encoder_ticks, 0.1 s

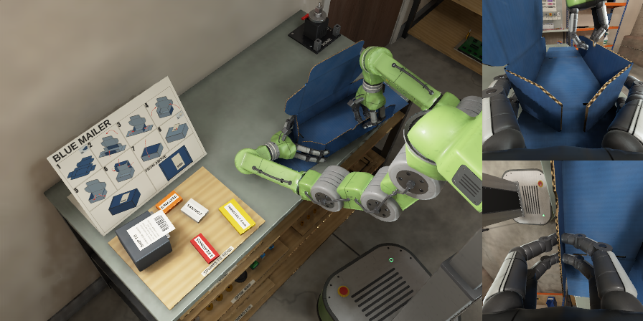R joints -19 -19 84 37 60 -144 74, 439 -62 62, -16 0 -99, 99 4 -16, 0, tips 18 -9 142, 18 5 141, -18 5 140, -18 -8 143. L joints 22 13 25 35 124 -134 26, 511 118 39, 3 -98 -17, -100 -2 -6, 126, tips 19 93 133, 18 -78 143, -18 -77 144, -18 96 133. Torso joints 741. Base. Camera -193 823 1338, 47 -29 -83, -53 -85 0
1833,1834,3008,2465,2729,410,2895,0,18,-9,142,18,5,141,-18,5,140,-18,-8,143,2293,2197,2337,2450,3461,519,2349,126,19,93,133,18,-78,143,-18,-77,144,-18,96,133,741,0,0,2048

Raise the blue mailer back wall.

1830,1836,3009,2464,2728,410,2899,0,19,4,135,18,-5,137,-18,-14,129,-18,9,132,2291,2197,2337,2449,3462,516,2348,126,19,94,132,18,-79,143,-18,-78,144,-18,97,133,741,0,0,2048
